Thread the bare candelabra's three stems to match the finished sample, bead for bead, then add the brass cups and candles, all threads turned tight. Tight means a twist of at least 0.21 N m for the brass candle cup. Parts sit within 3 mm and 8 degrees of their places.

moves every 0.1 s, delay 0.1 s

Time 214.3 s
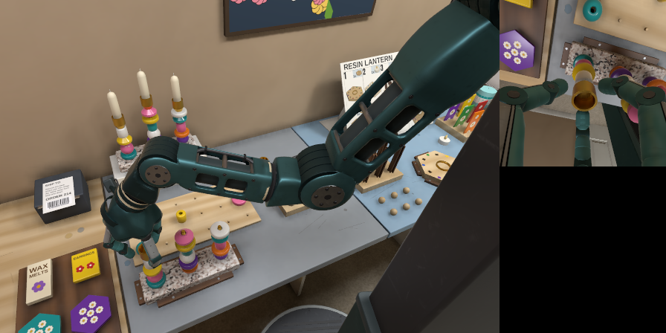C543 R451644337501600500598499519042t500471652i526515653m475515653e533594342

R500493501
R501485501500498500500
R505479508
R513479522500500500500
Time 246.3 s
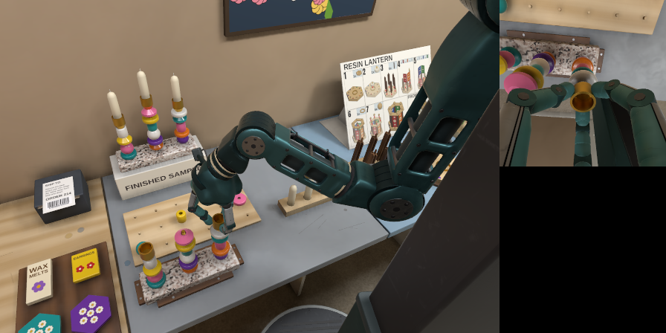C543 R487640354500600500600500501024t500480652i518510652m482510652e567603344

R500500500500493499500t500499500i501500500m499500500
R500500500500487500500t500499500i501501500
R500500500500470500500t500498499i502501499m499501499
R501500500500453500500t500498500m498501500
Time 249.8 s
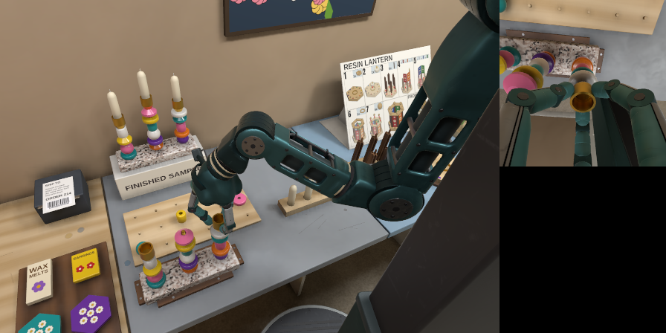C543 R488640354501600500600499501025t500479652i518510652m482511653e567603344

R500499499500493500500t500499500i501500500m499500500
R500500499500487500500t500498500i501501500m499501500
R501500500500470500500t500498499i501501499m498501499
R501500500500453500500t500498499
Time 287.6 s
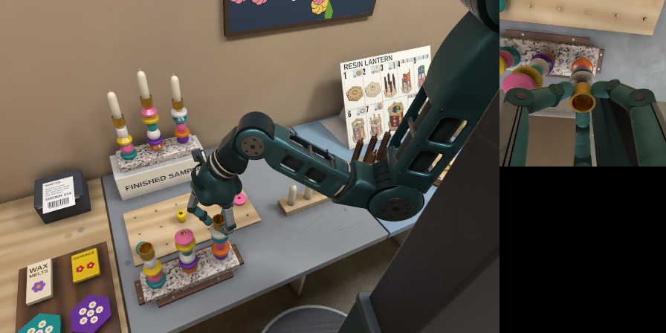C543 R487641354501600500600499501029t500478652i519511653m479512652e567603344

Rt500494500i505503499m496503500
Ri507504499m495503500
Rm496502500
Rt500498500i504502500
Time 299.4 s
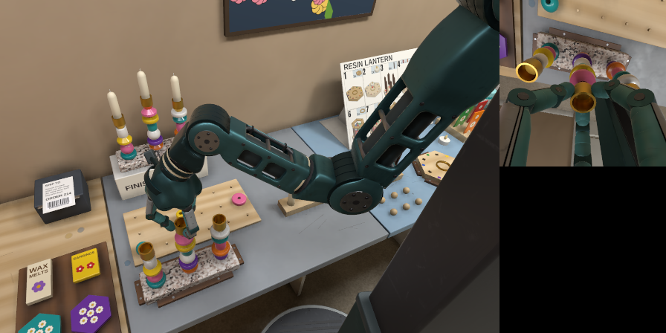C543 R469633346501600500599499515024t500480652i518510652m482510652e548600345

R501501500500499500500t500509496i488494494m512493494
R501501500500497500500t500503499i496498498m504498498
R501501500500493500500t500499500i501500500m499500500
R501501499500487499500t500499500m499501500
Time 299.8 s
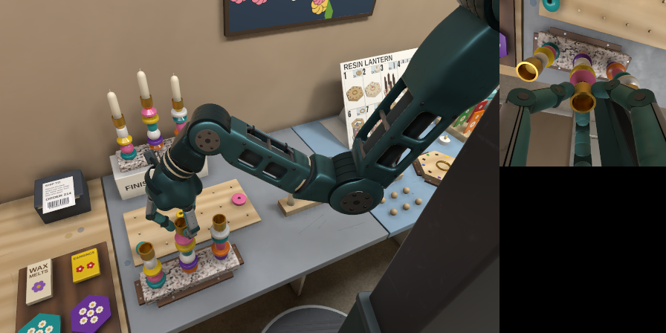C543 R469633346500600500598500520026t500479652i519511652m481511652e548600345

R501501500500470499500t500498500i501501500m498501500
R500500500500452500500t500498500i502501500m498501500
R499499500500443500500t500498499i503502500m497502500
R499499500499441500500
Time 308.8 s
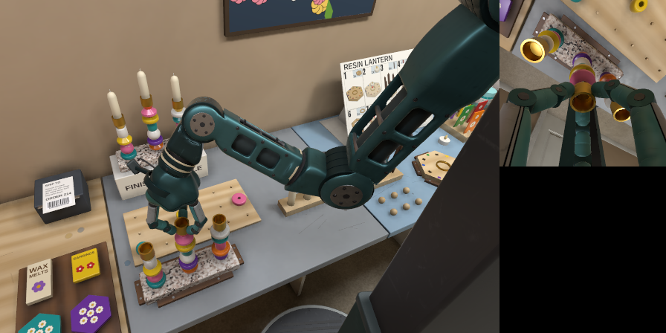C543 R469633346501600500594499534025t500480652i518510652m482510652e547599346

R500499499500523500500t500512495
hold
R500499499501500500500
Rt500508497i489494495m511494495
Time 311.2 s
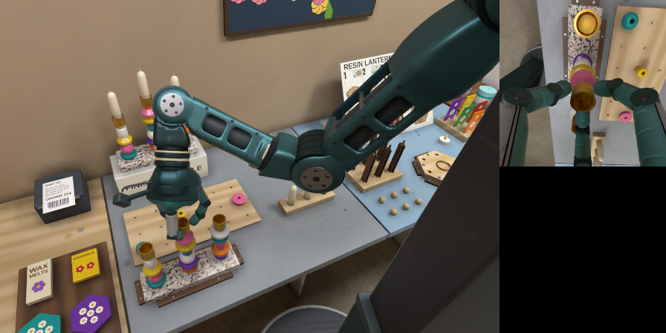C543 R469633346500600501504499600028t500478652i519511652m480512652e532593351

R500500500500509500500t500501500i499500500m501500500
R500500500500522500500t500505498i494497497m506496497
R501500500500540500500t500508496i490494495m511494495
R501501500500553500500
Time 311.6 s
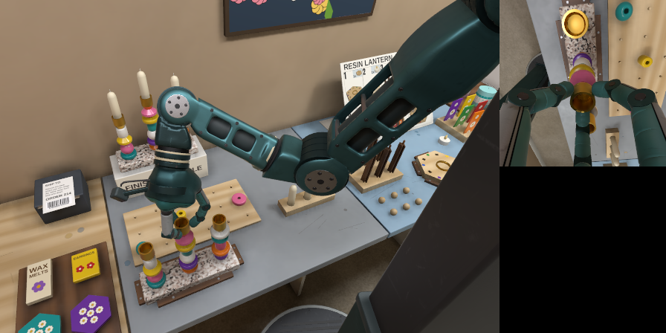C543 R469633346501600501545499589025t500479652i518510652m481511652e537595350

R501500500500558501500t500508496i490494495m511494495
R501500500501559501500t500509496i488493494m512493494
R501500500501559501500t500510496i487493494m513492494
R500499499500546501500t500511495i486492493m514492493
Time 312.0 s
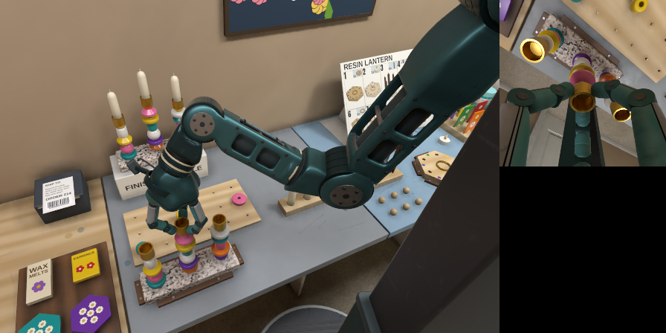C543 R469633346501600500597499526025t500480652i518510652m482511652e546599346

R500499499500523501500
Rm513492493
hold
hold
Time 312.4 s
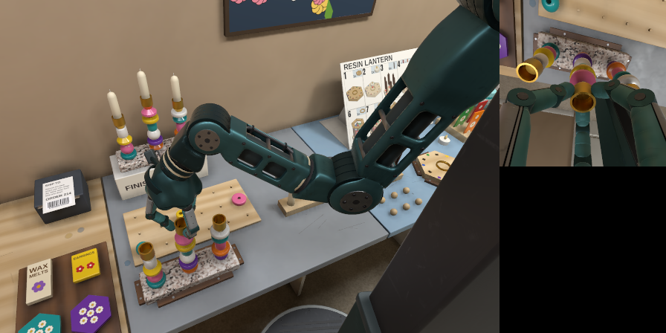C543 R469633346501600500599499515025t500480652i518510652m482511652e548600345

R500499499500499500500t500505498i493496497m507496497
R500499499500497500500t500499500i499500500m501500500
R500499499500493500500i501500500m499500500
R500500499500487500500t500498500i501501500m499501500
R500501500500470499500
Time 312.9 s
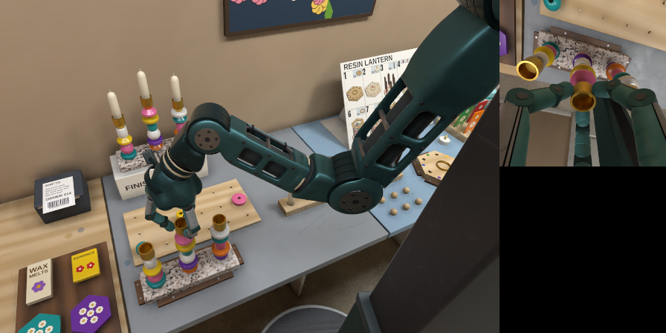C543 R469633345501600500598499522028t500478652i520511652m481511652e547600345

R500500501500452499500
R500500501500443500500
R499500500500441500500i499500499
R499500500499441500500
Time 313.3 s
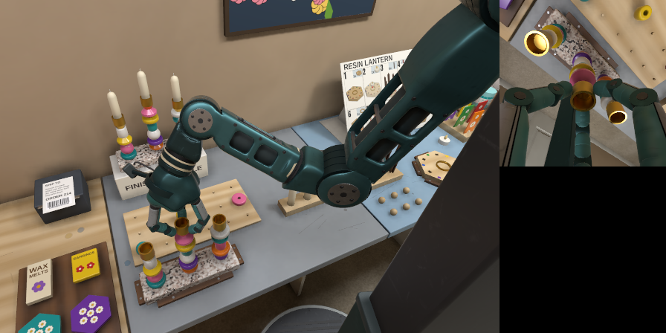C543 R470633346501600501562498579029t500477652i520512652m480511652e540597349

R499499500499445500500
R500500500499465500500
R500500500500486500500
hold
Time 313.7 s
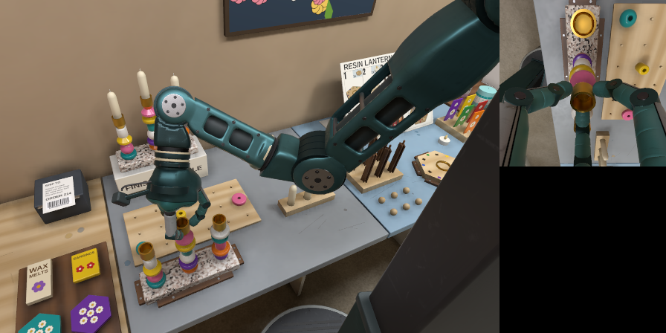C543 R469633345500600501503499600030t500477652i520511652m480512652e533593351

hold
hold
hold
hold
R499501500
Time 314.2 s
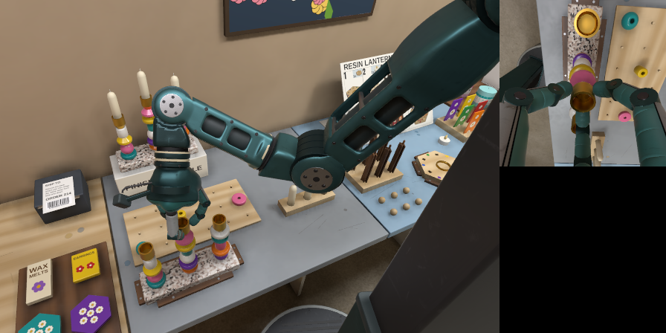C543 R469633346500600501502499600030t500477652i520511652m480512652e532593351

hold
hold
hold
R500500500500502500500t500504500i498499501m499500500
R500500500500504500500
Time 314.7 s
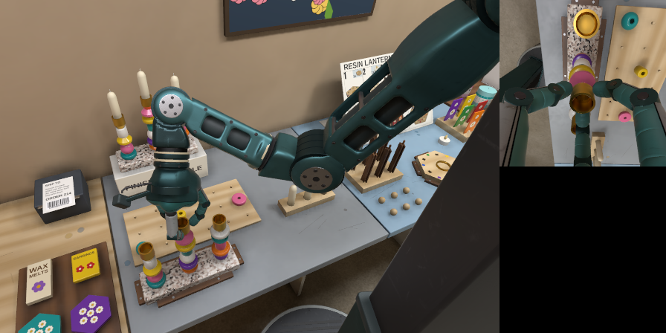C543 R469634346500600501504499600029t500478652i519511652m479512652e532593351

R500500500500507500500i497498501
R500500501500513500500t500498500i496498500
R501500501500530500500t500502499i497498498m503499499
R501501501500548500500t500507497i492495496m508495497
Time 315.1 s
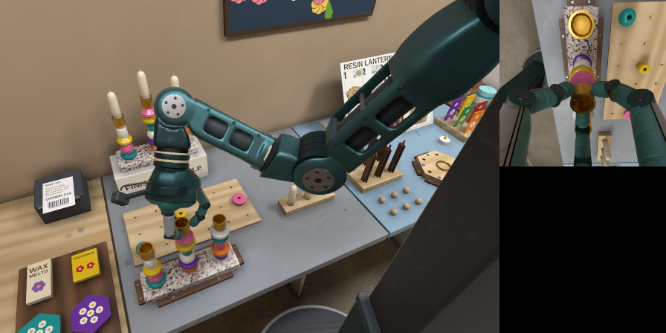C543 R469634346500600501527499596028t500478652i517510653m479512652e536595350

R501500500500557500500t500512495i489493493m513492494
R501500499500559500500t500513495i487492493m514492494
R501500499500559500500
R501500499500555501500i487492493m513492494
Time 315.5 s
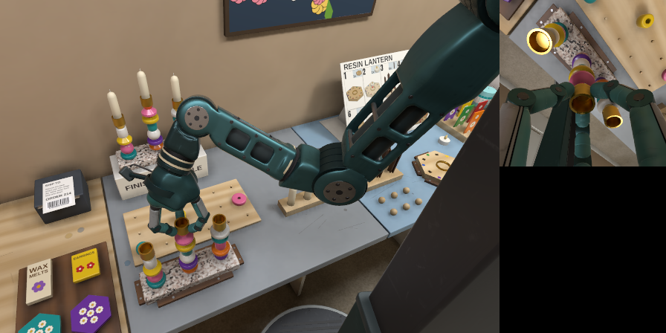C543 R469634346502600500584498554024t500480652i517510652m480511652e545599346

R501500498500535501500
R500499498501514501500i487492493
hold
hold
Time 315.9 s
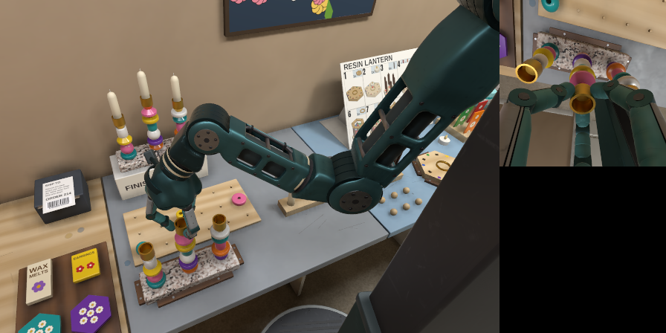C543 R469634346501600500599499514024t500480652i517510652m480511652e548600345

R500500498500498500500t500509496i490494495m510494495
R500499498500496500500t500503499i497498499m503498499
R500499498500493500500t500499500i501500500m499500500
R500500499500487500500t500499500m499501500
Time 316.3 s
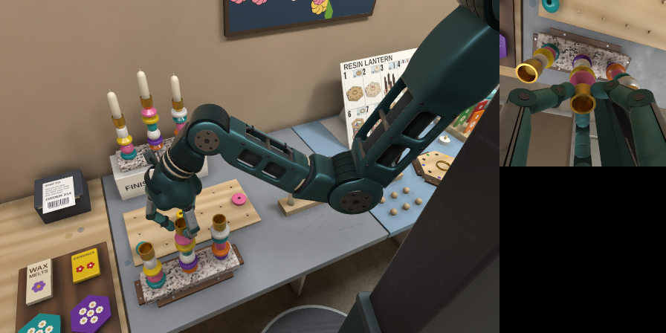C543 R469634346501600500598499518026t500480652i518510652m480511652e548600345

R501500499500469499500t500498500i501501500m498501500
R500500500500452499500t500498500i501500499m498501500
R500500500500443500500m499501500
R499500500499441500500m501499500
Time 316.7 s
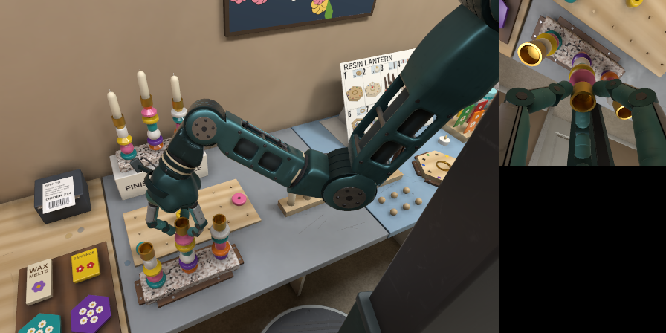C543 R469634346501600501577498564031t500477652i520511652m478513652e543598348

R499499500499441500500
R499499500499445500500
R500499500499465500500t500499500i501501500
R500499500500486500500m499500500
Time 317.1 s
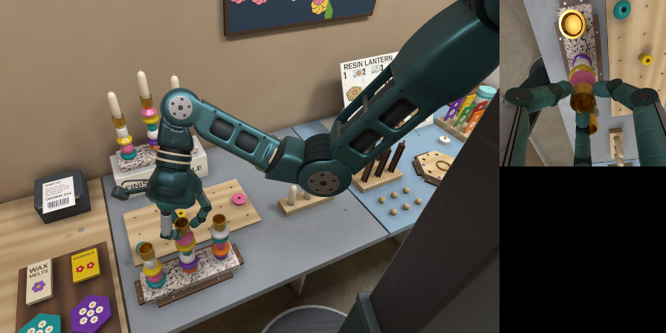C543 R469634345500600501508499600030t500477652i520511652m479512652e533593351

hold
hold
R500500500500502499500t500503500i499499501m502499500
R500500500500504499500t500505500i497498501m504498500
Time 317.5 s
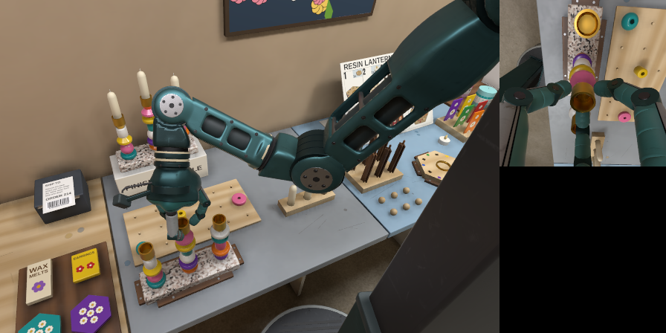C543 R469633346500600501503499600032t500476652i521512652m479512652e532593351

R499500500500508500500t500505500
R500500500500514500500i496497500m499500500
R500500501500531500500t500500499i495497500
R500501501500548500500t500505498i494497498m506496498
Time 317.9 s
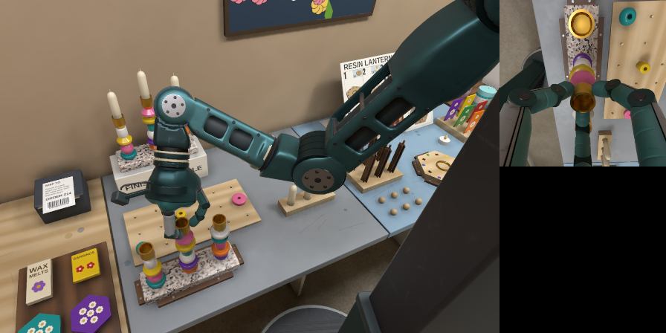C543 R469633346501600501527499596028t500479653i518511653m479512653e535595350

R501501500500557500500t500509496i490494495m512493495
R502500500501559500500t500514495i486492492m517490492
R502500499501559501500i486492492
R501500499501555501500t500513494
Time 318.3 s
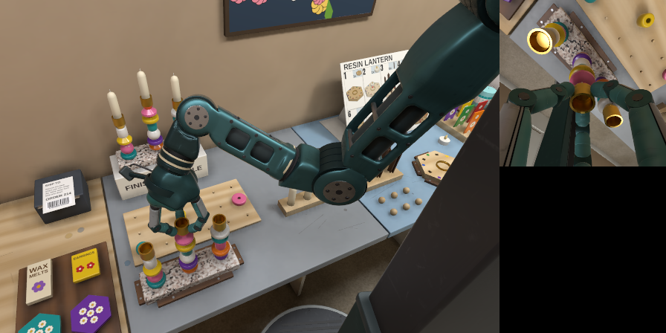C543 R469634346502600500584498554025t500480652i517510653m481511652e545599346

R501500499500535501500i486492492
R500500499500514501500
hold
hold
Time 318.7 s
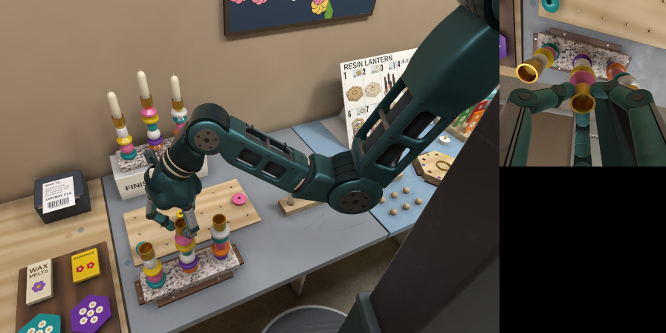C543 R469634346501600500599499514024t500481652i517510652m481511652e548600345

R500499498500498500500t500509496i489494494m512493494
R500499498500496500500t500503499i496498499m504497499
R500499499500493500500t500499500i501500500m499500500
R500500499500487500500t500499500m499501500
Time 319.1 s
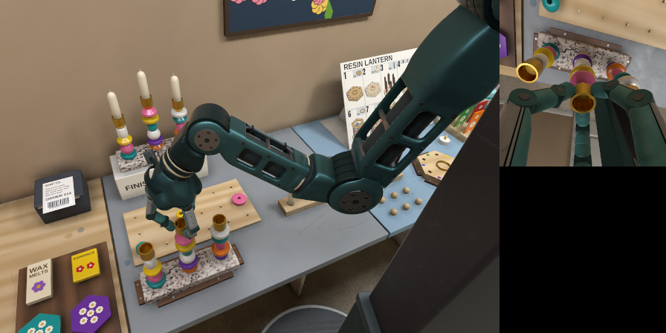C543 R469633346501600500598500519026t500479653i518511653m480511653e548600345

R501500499501469499500t500498500i501501500m498501500
R500500500501452499500t500498500i501501499m498501500
R499500500500443500500t500498499i501501499
R499500501499441500500m500500499
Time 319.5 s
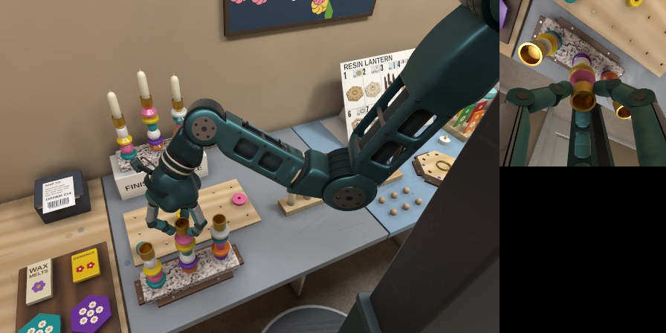C543 R469634345501600502577498564031t500477653i520512653m478512653e543598348

R500500501499441500500m501500500
R500499500499445500500t500499500i501501500
R500499499499465500500
R500500500500487499500
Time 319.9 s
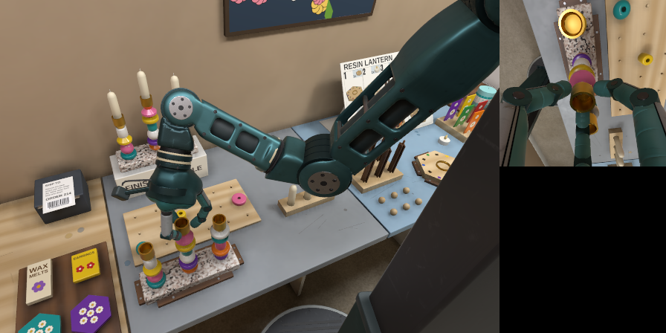C543 R469633345499600501505499600032t500476652i521512652m479512653e533593351

R500500501500498499500
hold
Rt500502501i498499500m503498500
R500500500500502500500t500504501i496498500m505497500
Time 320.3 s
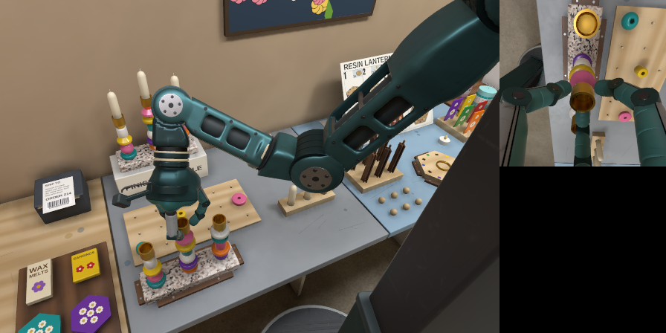C543 R469633346500600501503499600032t500476652i521512652m479512653e532593351

R500500500500504500500
R500500500500507500500t500506500i496497500m500500499
R500501500500513500500t500501499i495497500m500500499
R500501500501530500500t500504498i496498498m506496497
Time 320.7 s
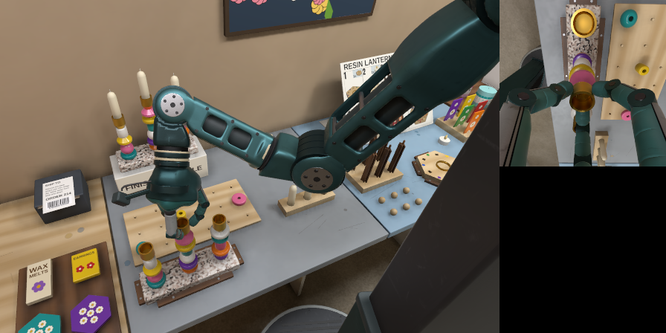C543 R469633346500600500510500599027t500479654i518511653m480512653e534594351

R500501500501548500500t500508496i492495495m512493495
R501500500500557500500t500512495i489494493m516491493
R501500500500559501500t500512495i487493493m517490492
R501500499500559501500t500513495i486492493m518490492
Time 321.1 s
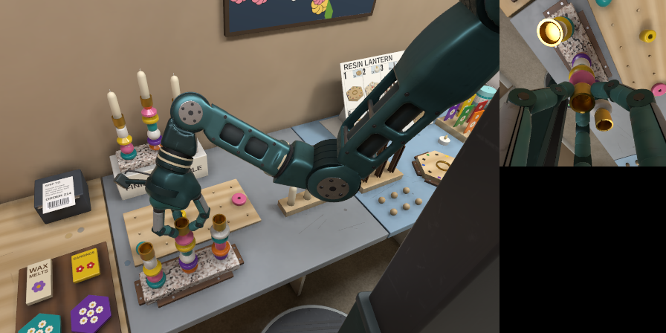C543 R469634346502600500578498562025t500479652i517510652m481511652e544598347

R500500499500555501500
R500499499500535501500m517490492
hold
R500500499501502500500
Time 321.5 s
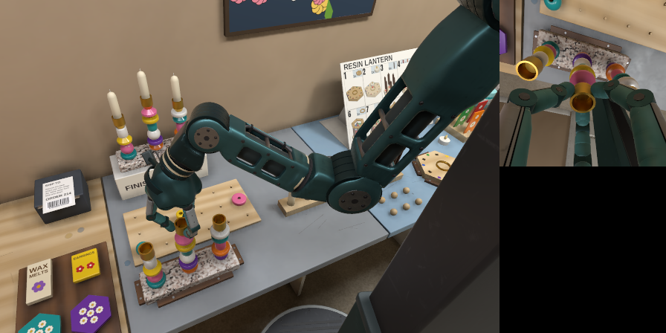C543 R469633346501600499599499515024t500480653i517510652m481511653e548600345

hold
hold
R500500499500498500500t500509496i489494495m513492494
R500500499500496500500t500503498i496498498m504497498
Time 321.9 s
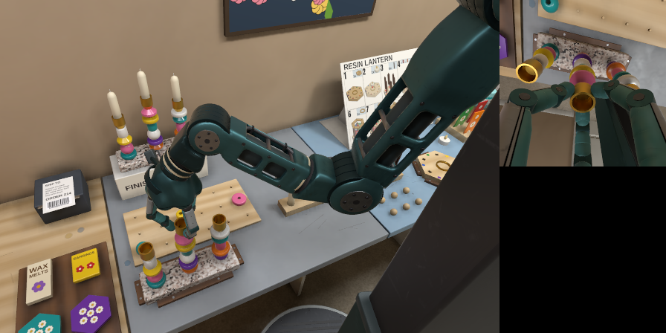C543 R469634346501600500599499515025t500480653i517510652m481511653e548600345

R500500499500493500500t500499500i501500500m499500500
R500500499500487500500t500499500m499501500
R500500500500470499500t500498500i501501500m498501500
R500500500500452499500t500498500i501501500m498501500
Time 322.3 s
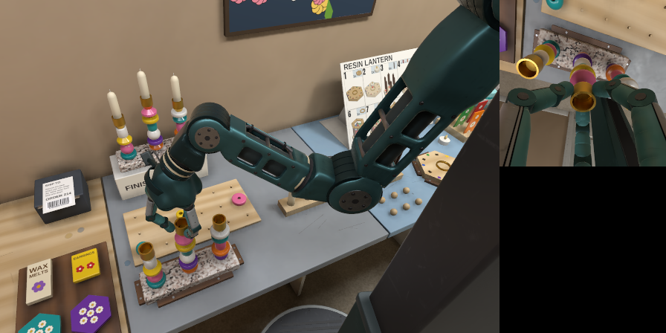C543 R470634346501600500593499538029t500477653i520511653m480511653e546599346

R499500500500443500500t500497500i502501499m497501500
R499500501500441501500t500498500
R499500501500441500500
R500500500499445500500
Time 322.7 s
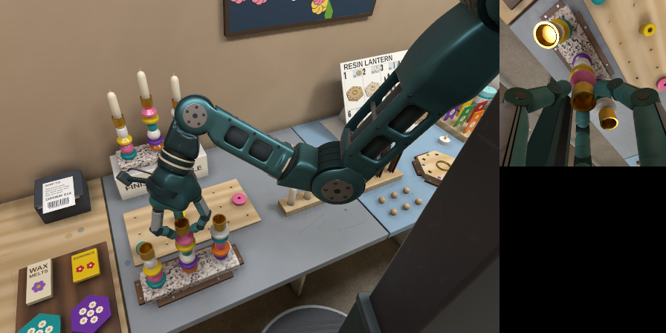C543 R469634346500600502543499590033t500475653i521512652m478513653e537596350

R500499499499465499500i500500501
Rm501500500
R500500500500498500500
hold
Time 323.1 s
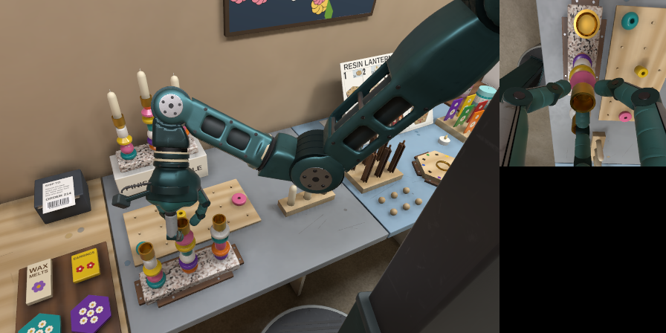C543 R469634345500600501503499600034t500475653i522512653m478513653e532593351

hold
R500500501500502500500t500504500i497498500m503498500
R500500501500504499500t500506500i495497500m505497500
R500500500500507499500t500506500m505497500
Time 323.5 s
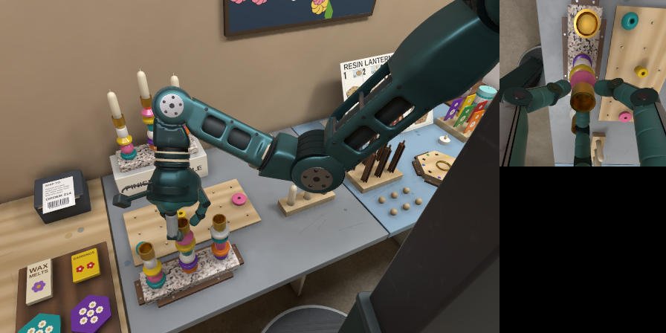C543 R469634346500600501504499600030t500477653i520512653m479512653e533593351

R500500500500513500500t500501499i495497499m501499499
R500500500501531501500t500504498i495497498m506497497
R500501500501548500500t500509496i490494495m512493494
R501500500500557500500t500513495i487492493m516491492
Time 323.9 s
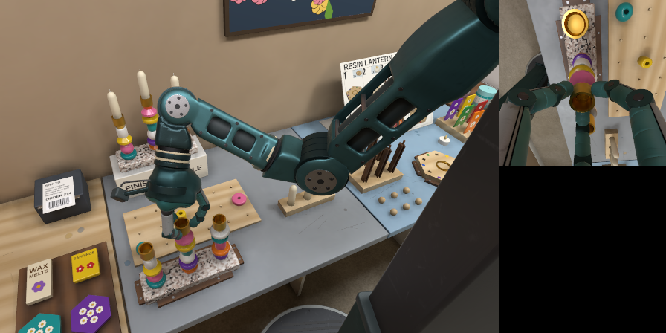C543 R469634346501600501545498589026t500479653i517510653m481511653e538596349

R501500500500559501500t500513494i485492492m517490491
R501500499500558501500t500513494
R500500499500554501500
R500499499500535501500
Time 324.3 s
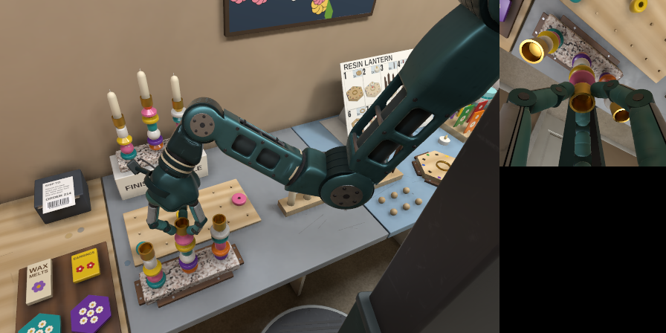C543 R469634346501600500594499535024t500480652i517510652m481511653e547600345

R500499499500514501500
hold
hold
R500499499501498500500t500509496i489494494m512493494
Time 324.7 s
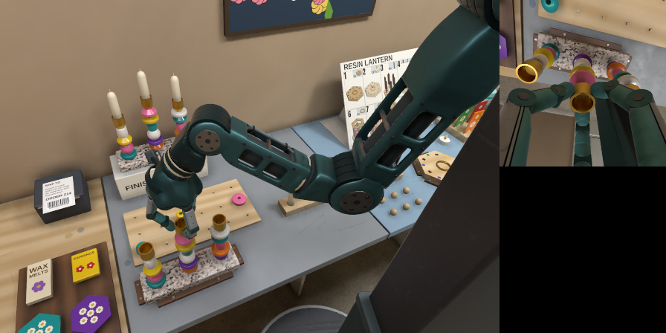C543 R469634346500600500599500514024t500480652i517510652m481511653e548600345

R500499499501496499500t500503499i496498498m504497498
R499499499500492499500t500499500i501500500m499500500
R500500499500486500500t500499500m499501500
R500500500500470500500t500498500i501501500m498501500
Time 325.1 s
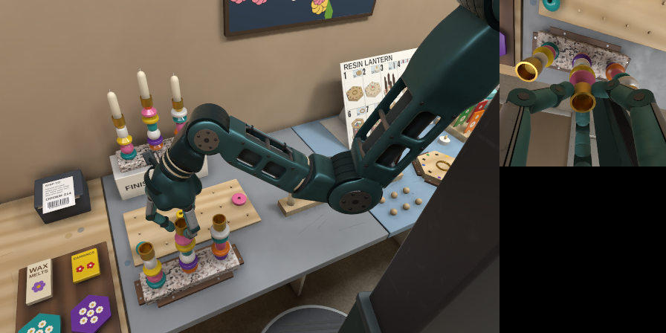C543 R469634346501600500597499522027t500479653i519511653m480511653e547600345

R500500500500452500500t500497500i501501500m498501500
R500500500500443500500
R500500501500441500500
R499500501499441499500
